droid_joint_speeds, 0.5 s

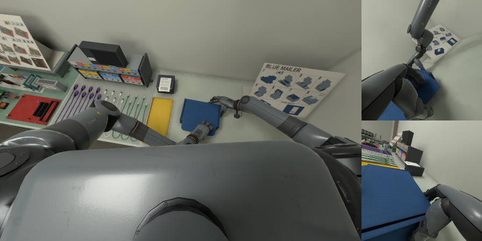R joints 4 58 -39 93 104 -24 -42, 459 -255 847, -2 36 -93, 83 53 18, 96, tips 17 -11 123, 29 105 124, 6 105 125, -18 104 121. L joints 47 18 -120 93 -38 -59 125, 289 -160 879, 20 -35 -92, -74 56 -37, 57, tips 17 -10 124, 27 -84 125, 6 -84 125, -16 -84 121. Torso joints 840. Base. Head -3 69. Camera 105 -3 1569, 36 -2 -93, -5 -100 0

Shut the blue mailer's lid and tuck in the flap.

[0.00, 0.01, 0.00, 0.02, -0.01, 0.01, 0.02, 0.00, 0.000, 0.000, 0.000, 0.001, -0.002, 0.001, 0.000, 0.000, 0.000, 0.000, 0.000, 0.000, 0.14, 0.03, 0.10, 0.06, 0.28, 0.12, -0.13, 0.46, 0.000, 0.003, 0.000, 0.000, 0.000, 0.000, 0.000, 0.002, 0.000, -0.001, 0.002, -0.002, -0.003, 0.000, 0.000, 0.000, 0.00, 0.00]
